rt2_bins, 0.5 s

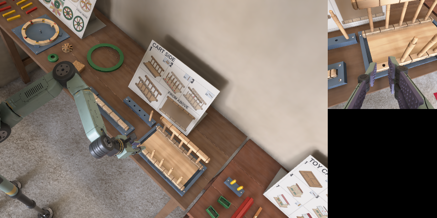R 555 -496 91, 63 -30 -72, -43 -90 0, 23. Base. Camera 128 -698 1213, 50 17 -85, 56 -81 17

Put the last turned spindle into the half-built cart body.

0 205 173 126 128 130 127 206 128 128 128
